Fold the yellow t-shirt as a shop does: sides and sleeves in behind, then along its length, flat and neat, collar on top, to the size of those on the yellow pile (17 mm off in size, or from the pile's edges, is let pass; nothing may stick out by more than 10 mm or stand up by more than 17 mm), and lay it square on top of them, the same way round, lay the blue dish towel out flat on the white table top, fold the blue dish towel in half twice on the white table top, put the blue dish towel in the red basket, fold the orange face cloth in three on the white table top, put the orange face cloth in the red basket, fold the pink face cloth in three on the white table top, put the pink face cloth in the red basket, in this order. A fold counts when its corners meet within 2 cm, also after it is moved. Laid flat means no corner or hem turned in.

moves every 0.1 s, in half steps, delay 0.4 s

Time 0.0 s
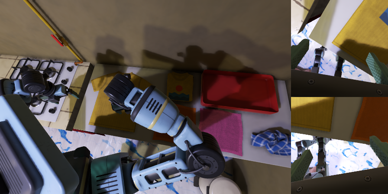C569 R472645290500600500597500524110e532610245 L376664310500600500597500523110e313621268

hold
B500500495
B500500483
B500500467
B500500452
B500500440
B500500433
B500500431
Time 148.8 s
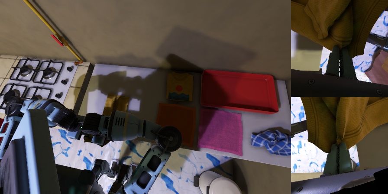C569 R433683261496598480516521596003e509644258 L399685267496598479484479404004e327648295

R499474497479500502500 L499474497479500504500e502494501
R501480498482500501500e497488503 L501480498483500503500
R501486498488500501500e500486500 L500486500488500501500
Re501488498 L501492498
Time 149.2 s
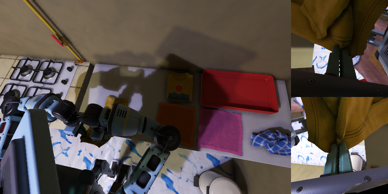C569 R433676260493593464515537592003e508643259 L399679266494593464485463408004e327644295

R500498500
hold
hold
hold
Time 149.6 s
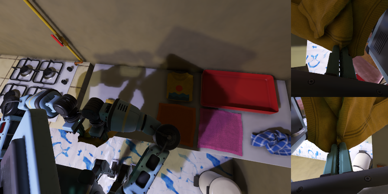C569 R433672260493589454514546587003e507641260 L399675266493589454485454413004e328643295

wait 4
R499500493497500501500 L497500492497500501500
R497498483496500500500 L497498483
R496496474496500500500 L496498474495500502500
R495496467493500501500 L495496467493500501500
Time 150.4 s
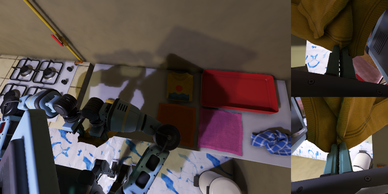C569 R433672260492589454514547587003e507640259 L399675265493588454485453413004e328643295

R494496464493500501500 L494496464493500501500
R496496465493500501500 L493496466493500501500
R497496472 L494496473
R497498481496500500500 L497498481496500500500
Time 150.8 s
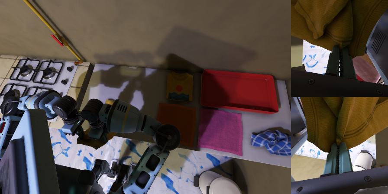C569 R432672257492587452514548586003e508641259 L398674262492587452486451414004e328644295

R498500490 L500498491
hold
R500500500
hold
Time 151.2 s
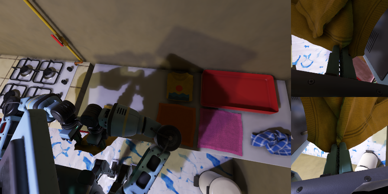C569 R431671250492585449514552584003e508641259 L397674255491585448486448416004e328645295

hold
R501502507497500501500 L499504506497500501500
R502506516495500502500 L501506513496500500500
R502512525493500501500 L503510523493500501500
R504514530491500500500 L504512530490500502500
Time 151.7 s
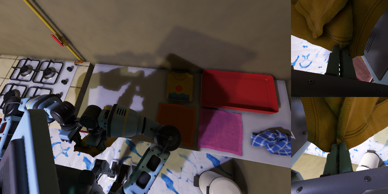C569 R431671249492585448514553584003e508642259 L397673254491585447486447417004e328645295

R504514530490500502500 L504514530490500502500
R504516530490500502500 L504516530490500502500
R504518530491500500500 L504518530493500501500
R504518530491500500500 L503518528493500501500
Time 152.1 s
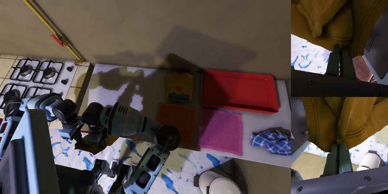C569 R431672251491583445513555582003e508643259 L397674256491583446486445418004e328647295

R503520528493500501500e493506506 L503518528493500501500e502496501
R504522526496500500500e493494506 L504520526493500501500e501486503
R506522527496500500500e493488506 L504522526496500500500e504494502
R505522528495500502500e491496505 L504522526496500500500e506506501
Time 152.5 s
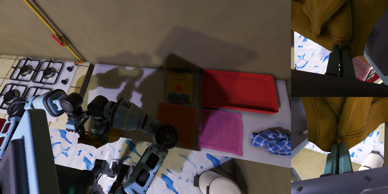C569 R432676258490578439513562577003e506647260 L398678264490579439487438423004e328650294

R504526526495500502500 L504524526496500500500
R504526526496500500500 L505524524495500502500
R505526524e488500508 L503524523
R505526524496500500500e488488508 L503524523497500501500e511502500
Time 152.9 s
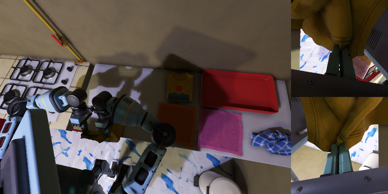C569 R433680264489575435512566574003e505647261 L399682269489575435488434426004e329650295

R504524526e488496508 L503524523496500500500e510490502
R502524525497500501500e486508507 L505524524e508492501
R503520519497500501500 L504518520497500501500
R503514512 L501512512
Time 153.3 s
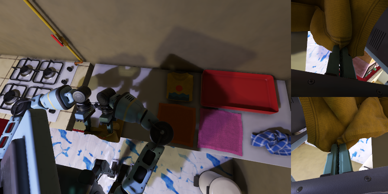C569 R434685269489573433512568572003e503648262 L400687274489573433488432428004e331652294

R502508505 L499508506
hold
R500500500 L500500500
R500500500498500499500
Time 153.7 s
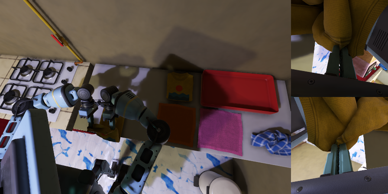C569 R435691275488571431511570570003e500649264 L401692280488571431488430430004e334652295

hold
hold
hold
hold
hold
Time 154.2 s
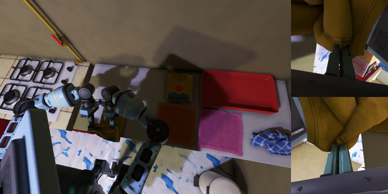C569 R435692276488571430512571570003e500650264 L401693280488571431488430430004e334652294

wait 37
R500504504 L500504504498500499500
R501510512 L502510510
R502518516497498501500 L502516516497500501500
R502522521496498500500e483498508 L503520519497500501500
R504522521496500500500e482490510 L502522521496500500500
R503520523e482494510 L502522521496500500500e515498500
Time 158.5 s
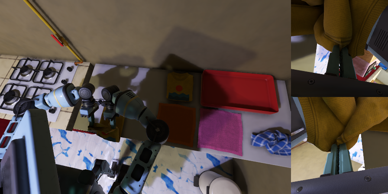C569 R435692276488571430512571570003e499650264 L401694281489571430488429430004e334652294

R503524523497500501500 L502522521e517490501
R502524521 L502520521499500502500e518494499
R502522521498500499500 L502520521497500501500
R504522521498500499500 L504522521
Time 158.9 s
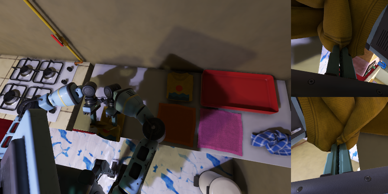C569 R436697281488569428511573568003e496650266 L401698285488569428489427432004e337655294

R504522521496500500500 L504522521497500501500
R504524521 L502520521497500501500
R503524523497500501500e474504510 L502520521
R503522523e473496512 L502520521498500499500
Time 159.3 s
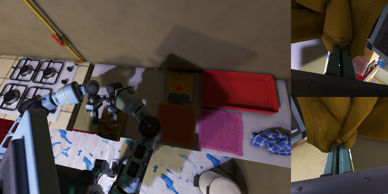C569 R436701286488567427511574566003e492652268 L402702290488567427489426434004e341654294

R504522521498500499500e472500509 L504522520497500501500
R504522521 L504522521497500501500
R504524521 L503522519
R504524521 L503522519
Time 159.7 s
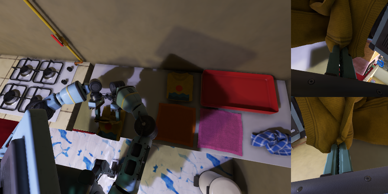C569 R437707291488565425510576564003e487654269 L402707294488566426489425435004e345657293

R503524519498500499500 L503524519
R503524517 L503524519
R502520514 L502518514
R501514512 L502512510
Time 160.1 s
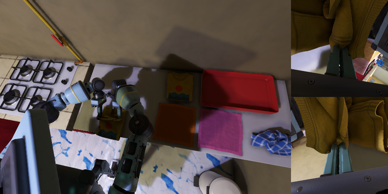C569 R438711295488565425511576564003e480655271 L403712298488565425490424436004e352659291

L500506504
hold
R500500500
hold
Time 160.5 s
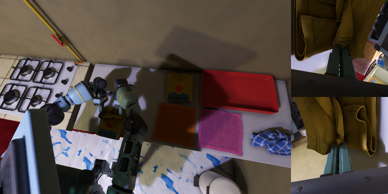C569 R438716299488564424511577563003e474659272 L404716302488565425490424436004e359662289

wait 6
R502504501502500501513 L499504502500500500512
R501506503 L501506503503500499500
R499504502502500501500
L499502502
hold
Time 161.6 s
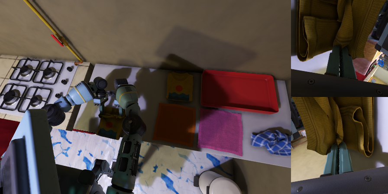C569 R438716299488564424511577563003e472660272 L404716302488565425490424436004e360662289

hold
hold
hold
hold
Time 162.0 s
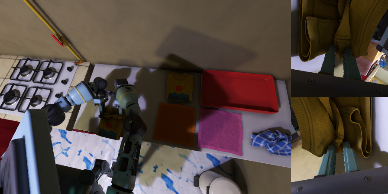C569 R438717300487565425510576564016e472660272 L404717303488566426489425435016e360662289

R502498510507500499500 L503498508507500499500
R504496520514500498500 L504494520513500499500
R507490529521500496500 L504490530519500497500
R507488534524500495500 L504486535524500495500
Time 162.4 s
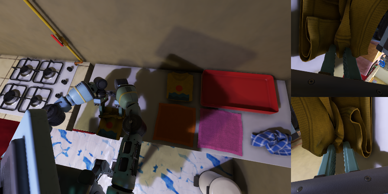C569 R438717300487565425510576564016e472660272 L404717303488566425489425435016e360662288

R509482539526500496500 L502482538527500494500
R510480537528500497500 L502478538528500495500e476460515
R513476534528500495500 L501476538528500495500
R519472531527500494500e533456495 L498472534526500496500
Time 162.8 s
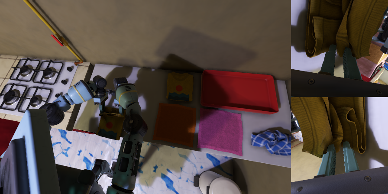C569 R439716303489572432512569571016e474657272 L404716306489572431489430429016e359660289

R526468525526500496500 L491470529526500496500
R534466517525500498500 L485466524526500496500
R542466508523500497500 L481464518521500496500
R545464503520500496500 L479466512520500496500
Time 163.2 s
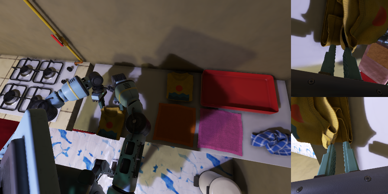C569 R441712311491585448514553584016e479650272 L405712314491585448486447416016e353652292

R545466498517500497500 L478466510517500497500
R545468498516500498500 L476468509516500498500
R546468496516500498500e547466473 L477468507516500498500e459466499
R544468496514500498500e544470471 L477468507514500498500
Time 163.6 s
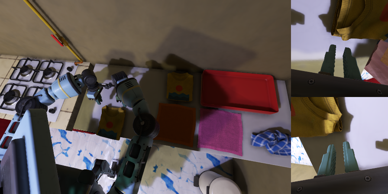C569 R448705315494593464515536592016e490642269 L402705320494593464485463408016e344645295

R535474496512500499500e536478474 L480474504510500498500
R525484498507500499500e523490484 L488484503508500497500
R513492499 L495492502
L499498502502500501500
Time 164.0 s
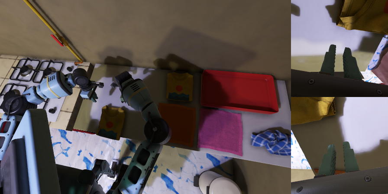C569 R458698314496597476516524596016e501635263 L397698322496597477484476404016e334638295

R500500500500500500500
L500500500
R499500497503500499540 L499500497500500500540
R495506482504500500540 L494506484503500499540
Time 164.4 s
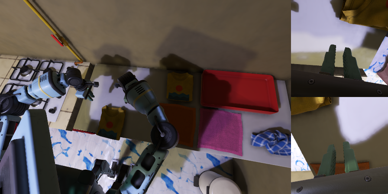C569 R464694314497598482516518597016e507632259 L394693322498598483484483403016e329635295

R492512464509500500540 L487512466507500499540
R488516444514500498540 L480518447514500498540
R486518430517500497540 L477520435517500497540
R483522422517500497540e541496462 L475522429517500497540
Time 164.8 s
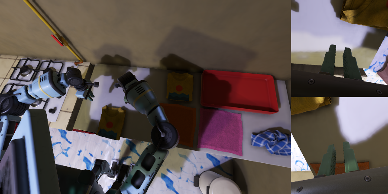C569 R464694313497599483516517597016e507632259 L394694322497599483484483403020e329635295

R483524422516500498537e536496464 L475522429517500497533e453490488
R483522422518498499500e534500465 L476522428519500497500
R484520423518498499500e524504471 L476522428519500497500
R483522422517500497500 L474524427516500498500
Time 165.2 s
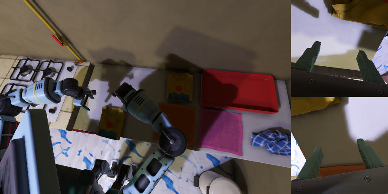C569 R461697302499600493516508598073e515632252 L391697312499600492484492402077e318635293

R483522426517500497500 L474520431516502498500
R487518441513500499500 L481516445512502497500
R490512458509500500500 L486512463508500497500
R496506479 L493508481
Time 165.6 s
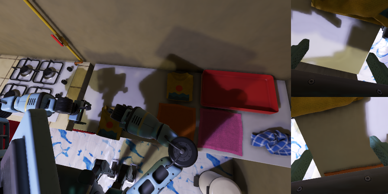C569 R458702286501600506516494599110e522632245 L385702297501600507484507401110e309633291

hold
hold
hold
hold
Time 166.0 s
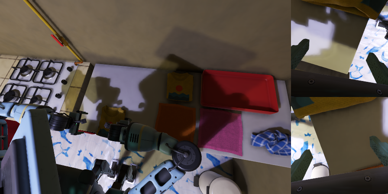C569 R455706274502599516516484597110e525634242 L381705286503599516484516403110e305635289

R496498509498500499460 L509498500499500502460
R494496519497500501460 L517496501497500501460
R490496531495500502460 L525496503495500502460
R488496536493500501460 L532496501493500501460
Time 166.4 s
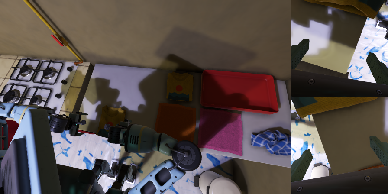C569 R455706272503599517516483597110e525634242 L380706284503599517484517403110e305635289

R487496538493500501460e476488524 L534496502493500501460
R487496538493500501460e479490521 L534494502493500501460
R486494540493500501460 L534494502493500501460
R487496538493500501470 L534496502494500499468
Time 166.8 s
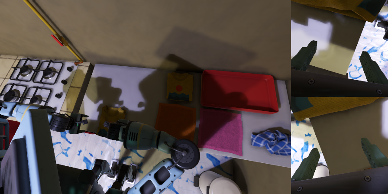C569 R453705276502599515516485598073e523634244 L384705284502599515484515402076e309635291

R487498538493500501500 L532498501493500501500
R486496540493500501500 L532496501493500501500
R486498540494500499500 L532496501494500499500
R485498539496500500500 L531498503494500499500
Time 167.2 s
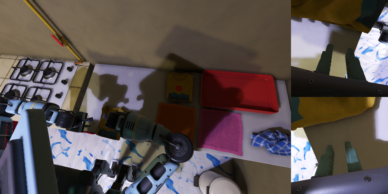C569 R451704284501600509516491598015e518632249 L391704285501600509484509402018e316634293

R483502538495500502500 L529502504495500502500
R482506536 L528506502495500502500
R481510533497500501500 L523510502
R479514532 L518514504498500499500
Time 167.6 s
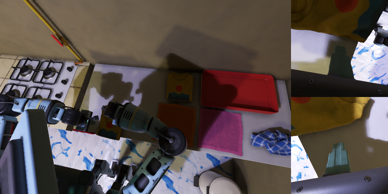C569 R448704293501600504516496599000e513633255 L398704285501600504484504401000e323635294

R479522528e468508523 L514522504
R479528523500500500500 L510530502e514510502
R484534517 L506536501
R491538511 L505536502
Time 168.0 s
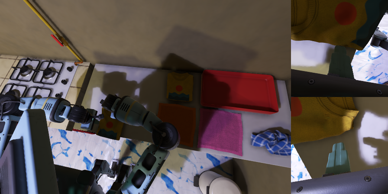C569 R445704300500600501516499599000e507635259 L404704286500600500484500401000e329637295

R495542506 L502542501
R497542503 L500540500
R499532502 L500532500
R498522499 L500524500
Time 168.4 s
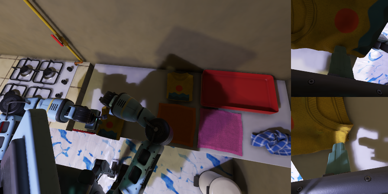C569 R440710306500600500516500599000e501638264 L406711286500600500484500401000e332640295

R500510500
R500504500
L500500500
hold
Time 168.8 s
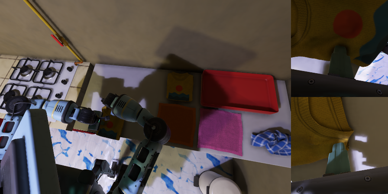C569 R439719307500600500516500599000e499643265 L407719286500600500484500401000e333645295

hold
R500502500
R500504500 L500504500
R500508500 L500506500
R500510500 L500508500
R500510500 L500508500
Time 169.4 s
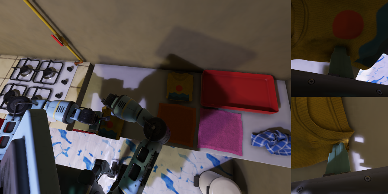C569 R439720307500600500516500599000e499644265 L407720286500600500484500401000e333646295

R500508500 L500510500
R500508500 L500510500
R500510500 L498508499
R500510500 L498506499
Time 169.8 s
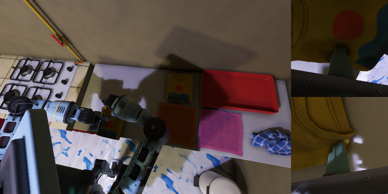C569 R439722307500600500516500599000e499644265 L407722286500600500484500401000e333646295

R500510500 L500506500
L500508500
hold
hold
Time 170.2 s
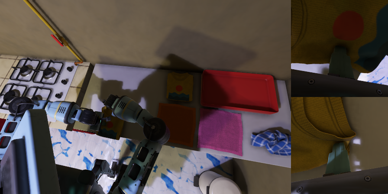C569 R439723307500600500516500599000e499646265 L407723286500600500484500401000e333647295

hold
R502488501500500500540 L498486499500500500540
R503464499500500500540 L497464501500500500540
R510438492500500500540 L491440505500500500540
R520426480500500500540 L483428508499500502540
R536436464500500500540e547458469 L467438514499500502540
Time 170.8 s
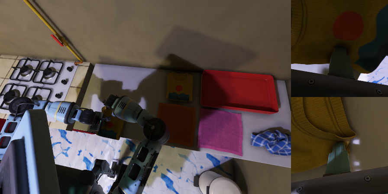C569 R439724307500600500516500599000e499646265 L407723286500600500484500401000e333648295

R551458446498500499540 L455458521500500500540
R557474436498500499528 L451474526500500500531
R554482428 L449482530e451484491
R544488421 L454490530e456490491
